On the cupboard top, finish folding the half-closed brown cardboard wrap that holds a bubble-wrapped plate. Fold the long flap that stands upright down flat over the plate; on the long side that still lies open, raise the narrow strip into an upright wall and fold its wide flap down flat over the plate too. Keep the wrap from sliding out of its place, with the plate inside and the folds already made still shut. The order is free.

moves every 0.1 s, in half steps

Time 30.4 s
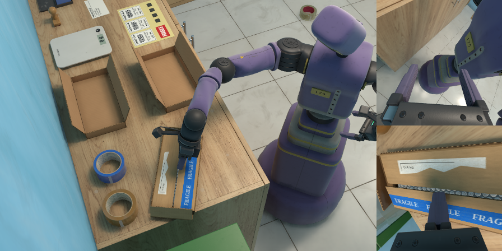C555 R480798418472591469502533594000e516759485 L607772438442558558557477579068e672784423

R499494514506502499500
R503472527514502501540
R505468551526504502540
R504474575540508502540
R505480588548508503540e506476499
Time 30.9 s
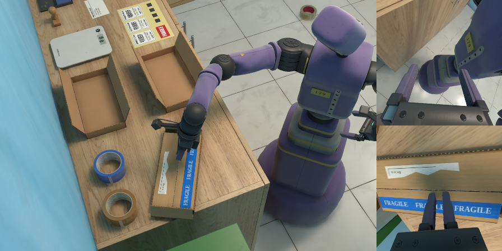C555 R479794429470595488505514599018e516756486 L607772438442558558557477579068e672784423

R508482590549508501540
R507482585546508502536
R506482574540508502500
R506488546526506502500
R504496518
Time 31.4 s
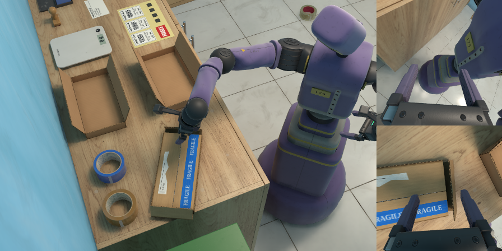C555 R480790448468592524511479597068e516752489 L607772438442558558557477579068e672784423

hold
hold
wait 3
R505498504
hold
hold
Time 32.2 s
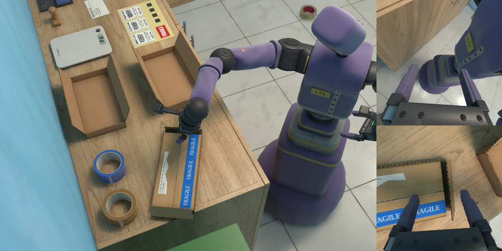C555 R480790448468591525512478597068e516752489 L607772438442558558557477579068e672784423

hold
R503522502
R505542504500498500500
R505540504
R503526502500500500490
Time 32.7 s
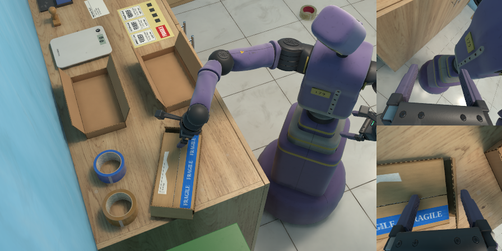C555 R480797448468591525511477597068e515755490 L607772438442558558557477579068e672784423

R502512501
R501504498500500500479
R501504496504500498500
R500504493508500499487
R500502490507500500500
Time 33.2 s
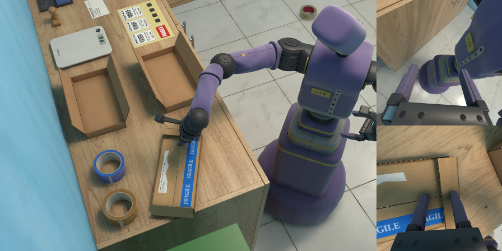C555 R480798446468591528511474596036e516756487 L607772438442558558557477579068e672784423

R500502490504500501489
R502504491498500499500
R500504493493500500496
R500506493486500502500
R500508493480500503500
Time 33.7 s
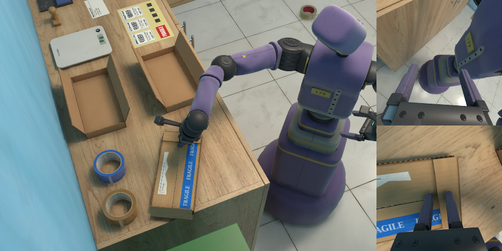C555 R480799444468592522512480597020e517756485 L607772438442558558557477579068e672784423

R501506496475498504500
R501502498475498504500
R502488491482494504500
R501472478491488508479
R502470457495476516500
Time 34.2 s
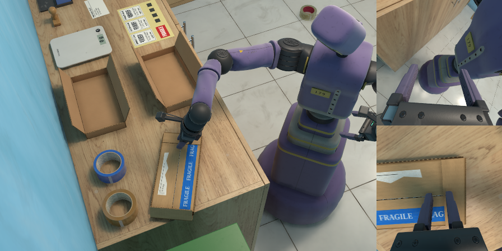C555 R479797440463593506507496600021e515756491 L607772438443558558557477579068e672784423

R505478436497464525500
R505484422495458531500
R504486416492456531500
R504486416492454531500
R506484418494454532500
